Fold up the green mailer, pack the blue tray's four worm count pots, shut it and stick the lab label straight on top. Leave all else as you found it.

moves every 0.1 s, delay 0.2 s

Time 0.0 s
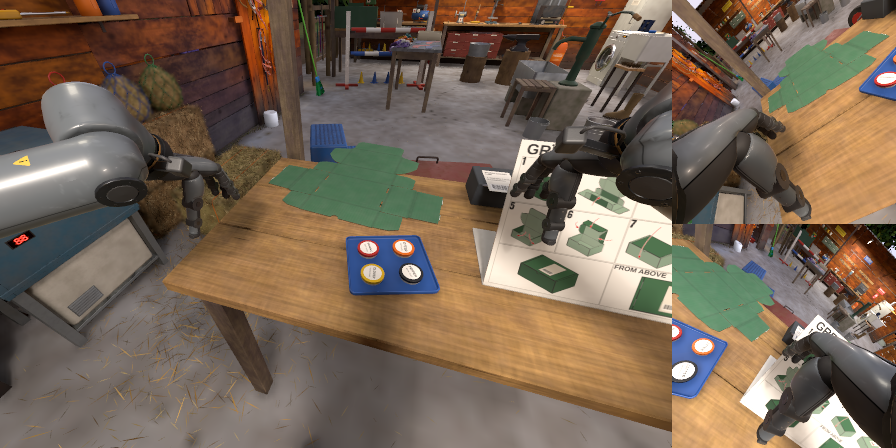C541 R579566331500600500523500597096t517487622i529606624m506607625r482607621e623565245 L442578348500600501477501403096t517513622i529394623m506393625r482393621e374542256 E513541

hold
E490510
E466535
E437566
E414589
E410594
E427576
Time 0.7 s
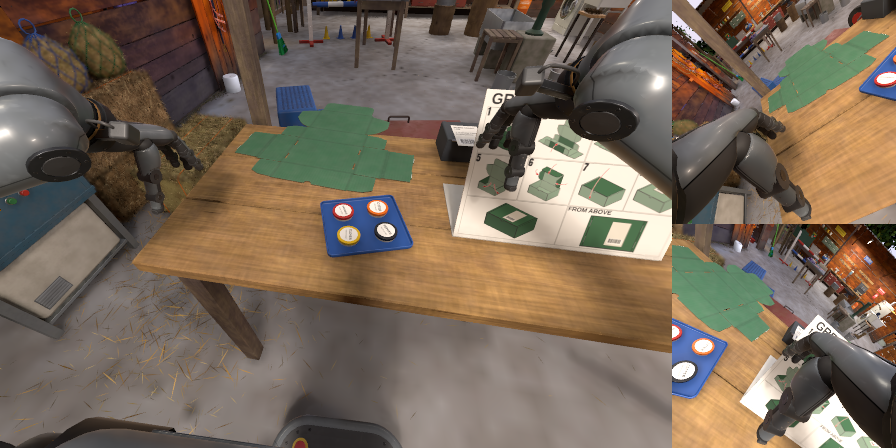C557 R549561352500600500497500600096t517487622i529606624m506607625r482607621e614560280 L413572332500600501503501400096t517513622i529394623m506393625r482393621e372536226 E497557

hold
hold
hold
hold
hold
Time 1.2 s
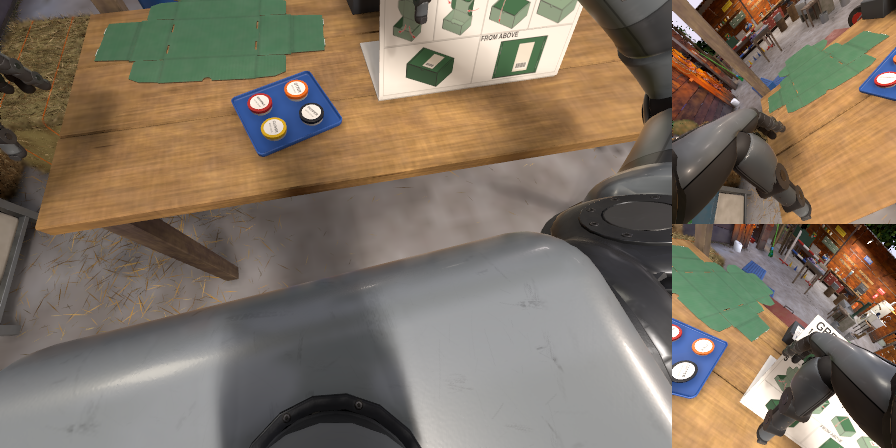C569 R524557363500600500477500597096t517487622i529606624m506607625r482607621e602556305 L394568316500600501523501403096t517513622i529394623m506393625r482393621e375532204 E486569

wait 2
E494495
E473477
E442450
E413425
E399412
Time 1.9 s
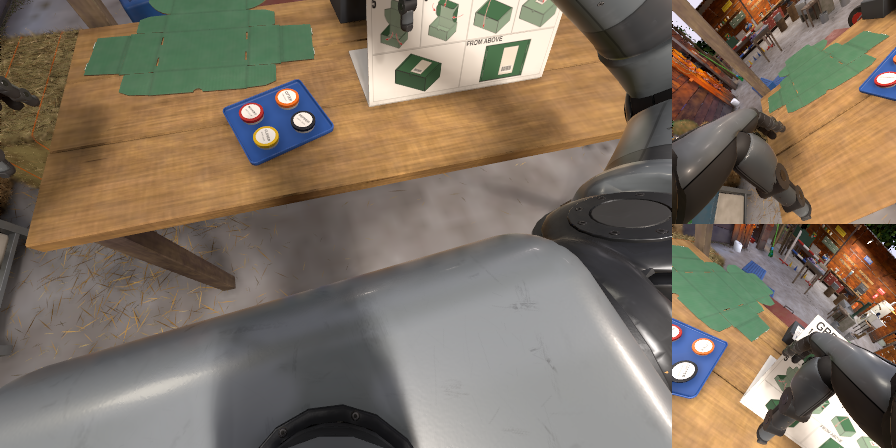C565 R511559363500600500467500595096t517487622i529606624m506607625r482607621e594557314 L387570304500600501532501405096t517513622i529394623m506393625r482393621e379534191 E480564

E405417
E431440
hold
hold
hold
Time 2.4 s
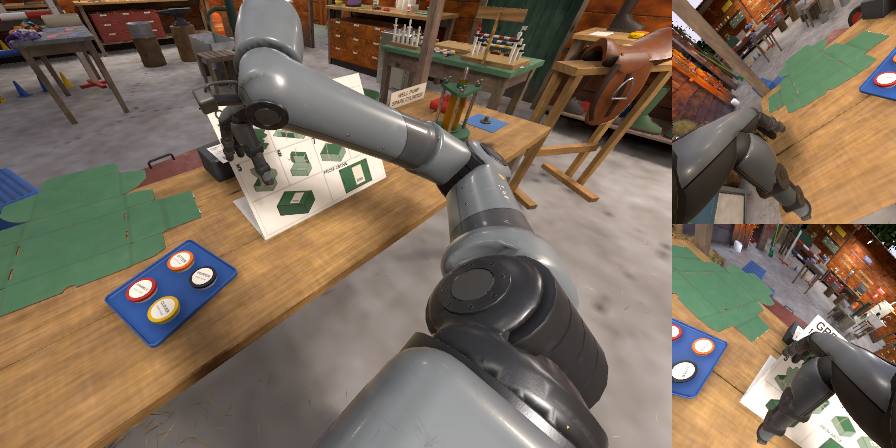C543 R455566353500600500430500572096t517487622i529606624m506607625r482607621e551565343 L367577246499600500569501428096t517513622i529394623m506393625r482393621e408541140 E455542

hold
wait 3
R500498500 L500498500
R500494500e500494500 L500494500e500494500
R500489500e500488500 L500489500e500488500
R500483500e501483500 L500483500e500482500
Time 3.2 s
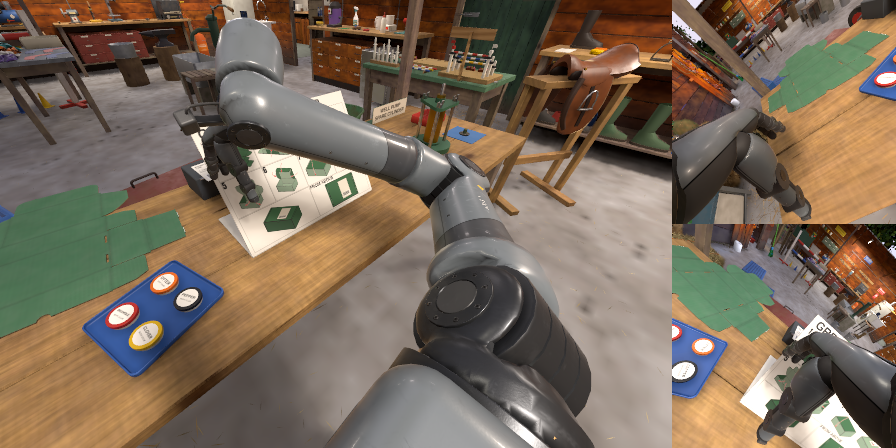C542 R453566352500600500429500570096t517487622i529606624m506607625r482607621e549565344 L367577243499600500571501429096t517513622i529394623m506393625r482393621e410541138 E454541

R501479500e500480500 L501479500e500480500
R500474500e498478501 L500474500e500479500
R500476500e498479501 L500476500e500481500
R500481500e500482500 L500481500e500483500
R500484500e500484500 L500484500e500484500
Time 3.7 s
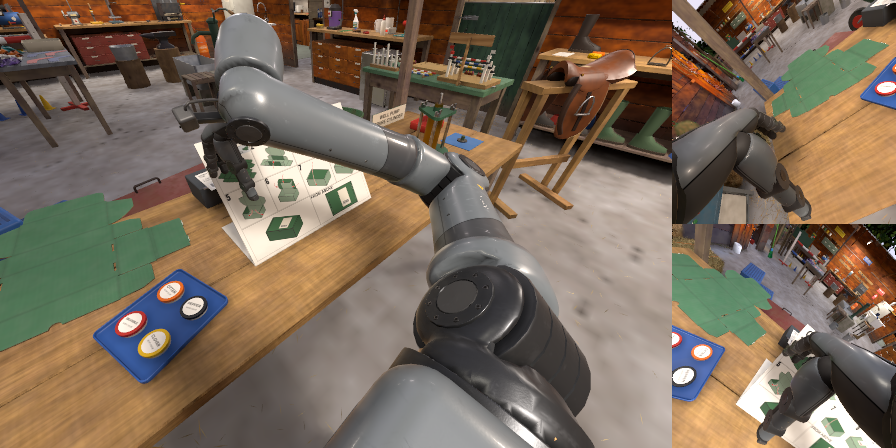C542 R452564352499600500429500570096t517487622i529606624m506607625r482607621e548563344 L367575243499600501571501429096t517513622i529394623m506393625r482393621e409540138 E454541

R500485500e500485500 L500485500e500484500
R500484500e500484500 L500484500e500484500
R500485499e501484500 L500485500e500484499
R500482499e500483500 L500482499e500483500
R500481500e500482500 L500481499e500482500
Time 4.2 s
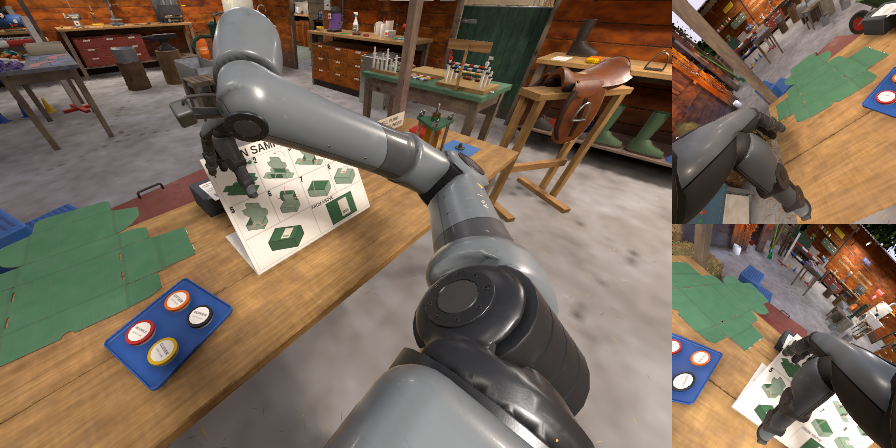C542 R452564352500600500429500570096t517487622i529606623m506607625r482607621e548563344 L367575243499600500571501429096t517513622i529394623m506393625r482393621e409540138 E454541

R501481500e501481500 L500481500e500481500
R501483500e501482500 L500483500e500482500
R500483500e500483500 L500483500e500482500
R500482500e500482500 L500481500e500481500
R500481500e500481500 L500481500e500481500
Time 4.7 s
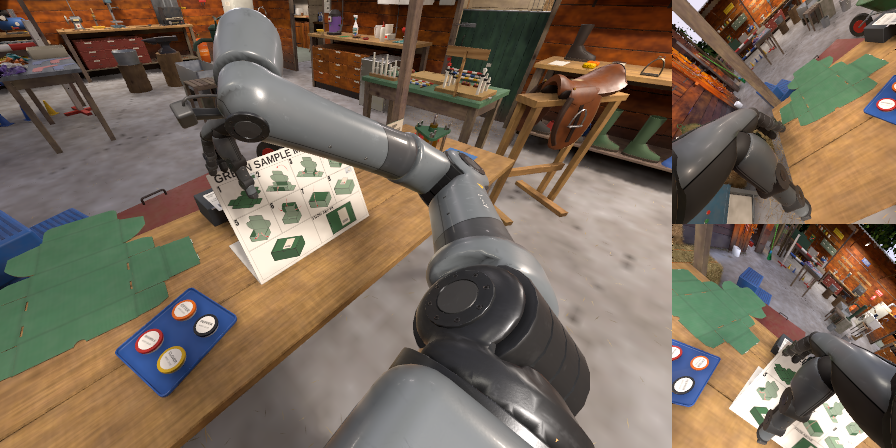C542 R453564352500600500429500570096t517487622i529606624m506607625r482607621e548564344 L367575243499600500571501429096t517513622i529394623m506393625r482393621e409541138 E454541

R500481500e500481500 L500482500e500481500
R500481500e500481500 L501482500e500482500
R500482500e500482500 L501482500e500482500
R500483500e500482500 L500482500e500482500
R500483500e501483500 L500483500e500482500
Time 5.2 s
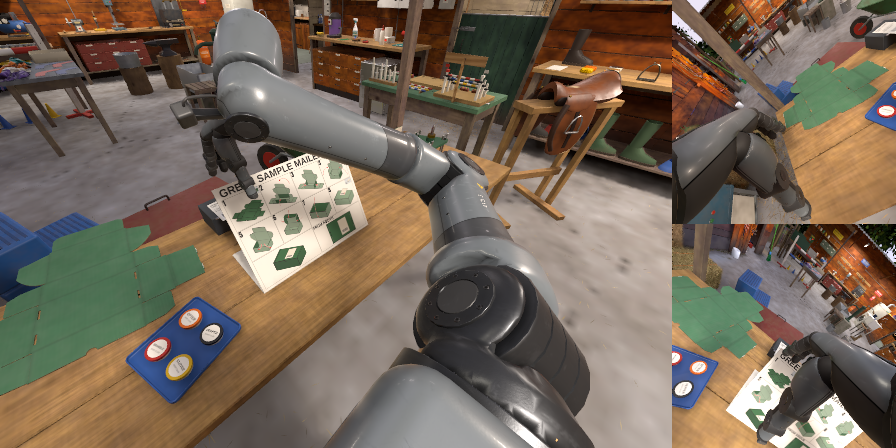C542 R453564352500600500429500570096t517487622i529606624m506607625r482607621e548563344 L367575243499600500571501429096t517513622i529394623m506393625r482393621e409540138 E454541

R500486500e502484499 L500486500e500482499
R500491500e503488499 L500491500e500485499
hold
hold
hold
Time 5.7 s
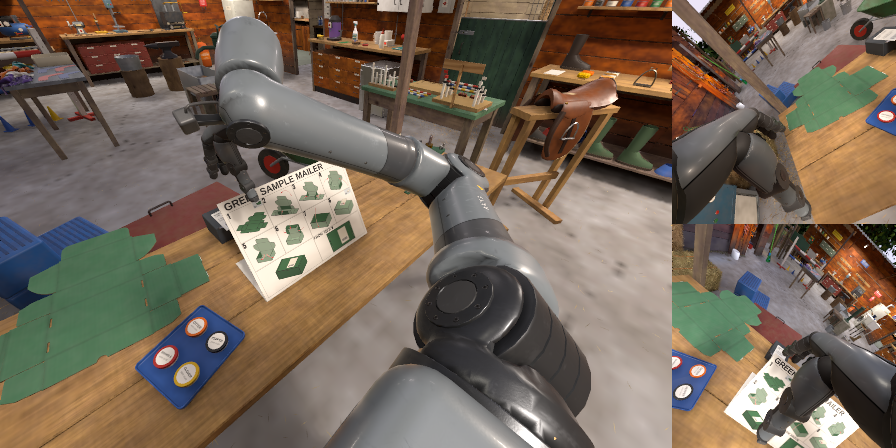C542 R452567352500600500429500570096t517487622i529606623m506607625r482607621e549565344 L367578243499600500571501429096t517513622i529394623m506393625r482393621e409542138 E454541

hold
hold
B501500501
B507500510
B517500526
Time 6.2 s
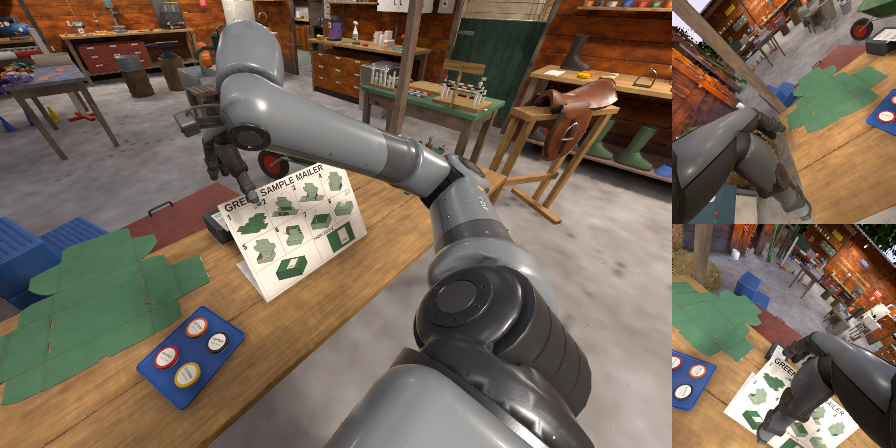C542 R452567352500600500429500570096t517487622i529606623m506607625r482607621e549565344 L367578243499600500571501429096t517513622i529394623m506393625r482393621e409542138 E454541

R497501501 L497501501 B527501544
L495502501 B536502557
R494501501 L495502500 B543503565
R496500500 B545503568
B545503567
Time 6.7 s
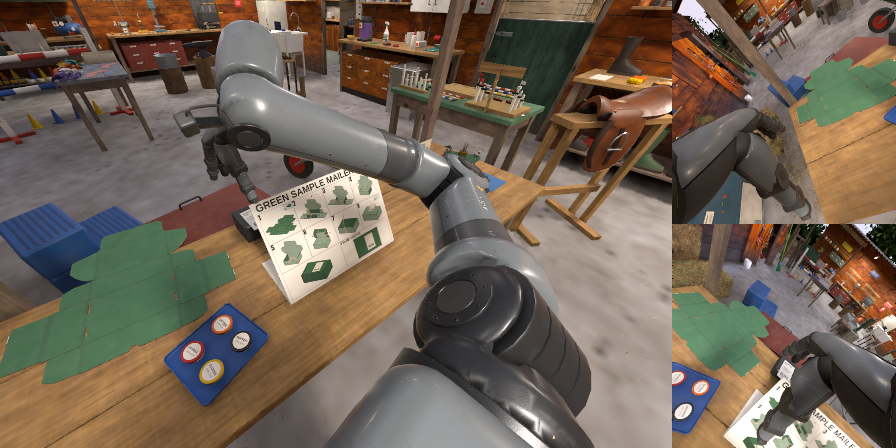C542 R452567351499600500429500570096t517487622i529606623m506607625r482607621e548565344 L367577243499600500571501429096t517513622i529394623m506393625r482393621e410542138 E454541

B541502561
L502499498 B535502551
B525501538
B515501522
R504498498 L503498499 B507501504
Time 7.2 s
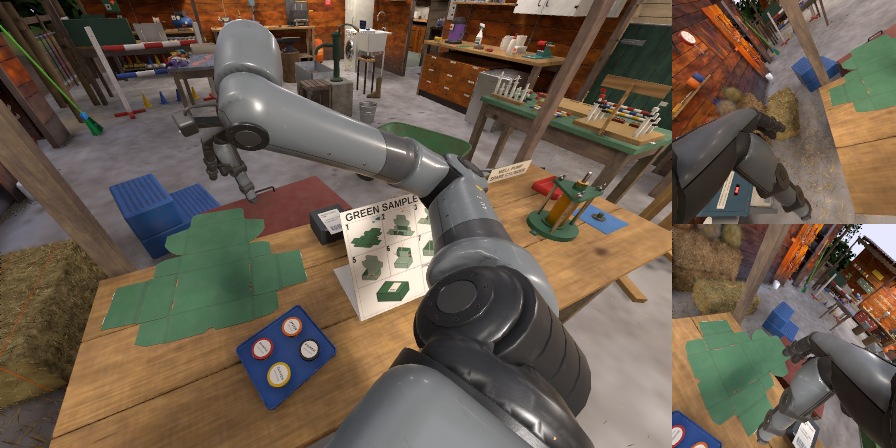C542 R452567351500600500429500570096t517487622i529606623m506607625r482607621e547565345 L367578243500600500571501429096t517513622i529394623m506393625r482393621e411542137 E454541

R506498498 L504497500 B508500487
B517500470
R501501504 L500501504 B528499454
L496503507 B537498442
B543498433
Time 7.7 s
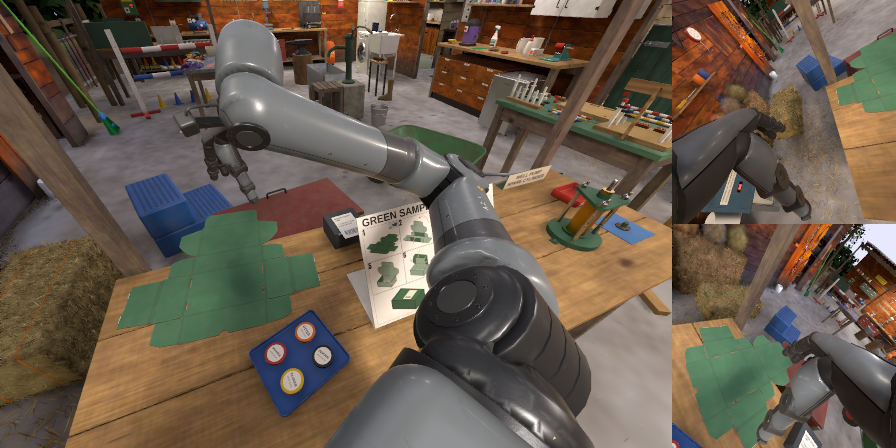C542 R452566352499600500429499570096t517487622i529606623m506607625r482607621e548565346 L367577244499600501571502429096t517513622i529394623m506393625r482393621e408542140 E454541

B546497430
B545497430
B541497435
B535498446
B527499459
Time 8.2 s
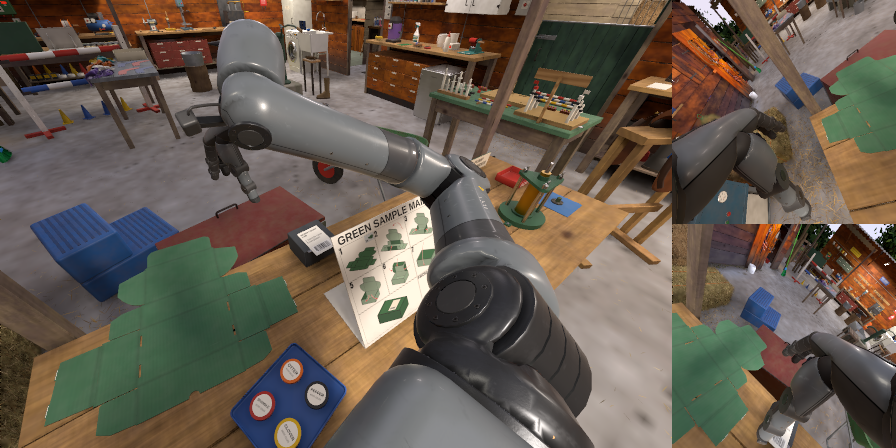C542 R453567352500600500429500570096t517487622i529606623m506607625r482607621e550565343 L367578244500600500571501429096t517513622i529394623m506393625r482393621e410541138 E454541

B517499475
R501498496 L501499496 B507500490
R502498495
hold
hold
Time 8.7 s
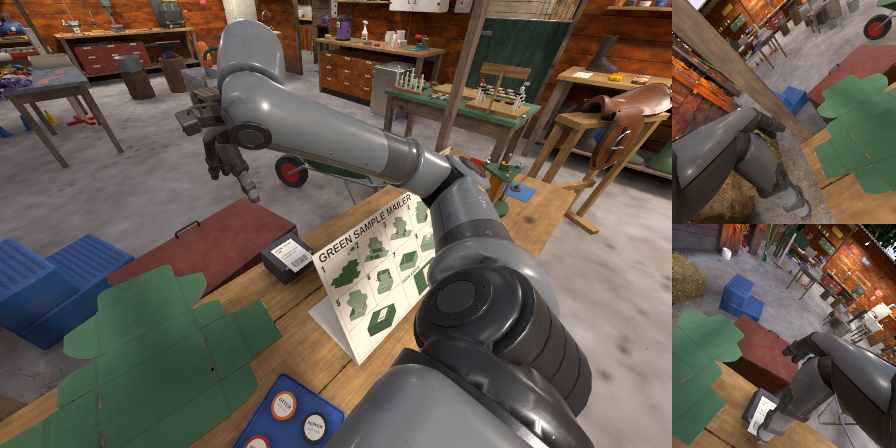C542 R453567352500600500429500570096t517487622i529606623m506607625r482607621e549565343 L367578243499600500571500429096t517513622i529394623m506393625r482393621e409541138 E454541

L499501501
hold
hold
hold
hold
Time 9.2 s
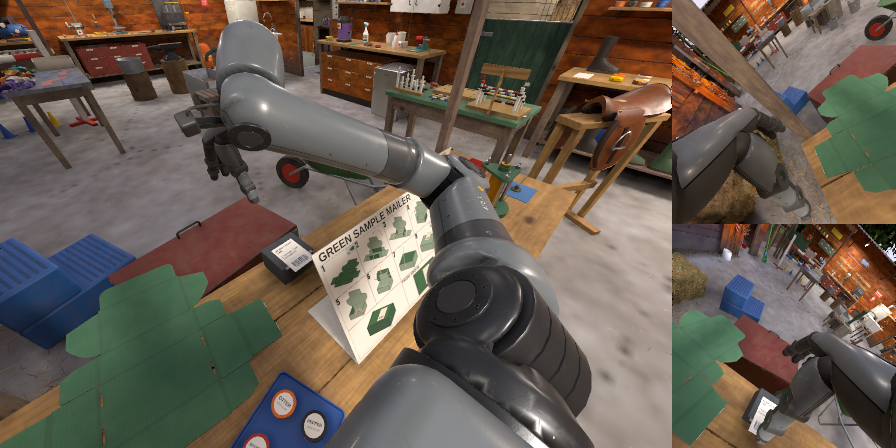C542 R453567352500600500429500570096t517487622i529606623m506607625r482607621e549565343 L367578243499600500571501429096t517513622i529394623m506393625r482393621e410542138 E454541

E498508
E494525
E491540
E491539
hold
